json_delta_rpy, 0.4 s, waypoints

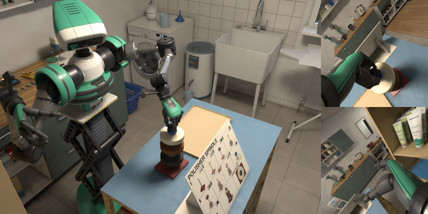R 340 -462 518, 81 49 -31, 51 -86 -3, 96, tips 15 -12 123, 21 106 124, 4 106 125, -13 107 122, -28 104 102. L 514 -7 267, -1 -1 -100, -94 34 0, 19, tips 12 -21 124, 17 -65 124, 7 -45 62, -10 -43 56, -22 -42 51. Base. Camera 1018 -836 1076, -45 68 -58, 84 55 -2

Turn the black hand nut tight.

{"right": {"position": {"x": 1.8, "y": 1.7, "z": 0.5}, "rotation": {"roll": -0.2, "pitch": 0.0, "yaw": 0.0}, "thumb": {"thumb_x": -0.1, "thumb_y": 0.0, "thumb_z": 0.0}}, "left": {"position": {"x": 3.7, "y": 3.6, "z": -0.4}, "rotation": {"roll": 0.2, "pitch": -0.3, "yaw": -0.2}, "grip": 0.24, "thumb": {"thumb_x": -0.1, "thumb_y": 3.0, "thumb_z": 0.2}, "index": {"index_x": -0.1, "index_y": -2.6, "index_z": 0.0}, "middle": {"middle_x": 0.0, "middle_y": 0.0, "middle_z": -0.1}, "ring": {"ring_x": -0.1, "ring_y": -0.3, "ring_z": -0.3}, "little": {"little_x": 0.6, "little_y": 0.8, "little_z": 0.2}}, "base": {"forward": -0.1, "left": 0.1, "turn_left": 0.0}}
